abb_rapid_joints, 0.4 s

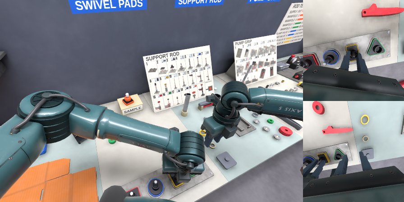R joints 71 76 -83 128 -100 84 -138, 338 -300 107, -1 0 -100, 19 -98 0, 35. L joints 84 -15 -108 95 -107 76 -81, 284 -150 52, 14 -3 -99, -25 -97 0, 20. Torso joints 383. Base. Camera 112 -20 540, 74 -18 -65, -23 -97 0
T_ROB_R: MoveAbsJ [71.4,75.5,-83.1,127.7,-100.1,84.4,-138.4], vmax, fine, tool0;
T_ROB_R: g_MoveTo 35.5;
T_ROB_L: MoveAbsJ [83.6,-14.6,-107.6,95.1,-106.6,76.2,-80.6], vmax, fine, tool0;
T_ROB_L: g_MoveTo 20.1;
Set_torso [383.2];
Set_base [0.0,0.0,0.0];

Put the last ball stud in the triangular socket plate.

T_ROB_L: MoveAbsJ [85.6,-13.4,-105.4,96.3,-104.6,77.7,-80.7], vmax, fine, tool0;
Set_base [0.0,-0.2,0.0];
